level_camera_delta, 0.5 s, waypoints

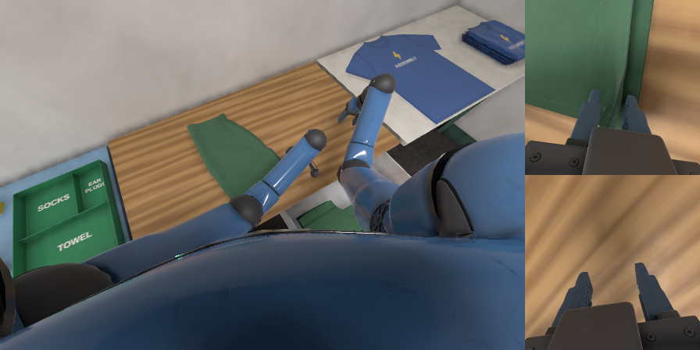R 382 647 581, -7 97 22, 99 10 -14, 55. L 95 705 366, -33 94 3, 83 28 48, 30. Base. Camera 894, 0 90 43, 100 0 0

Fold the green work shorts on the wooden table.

R500500500 L516497509507500492511 B500500500
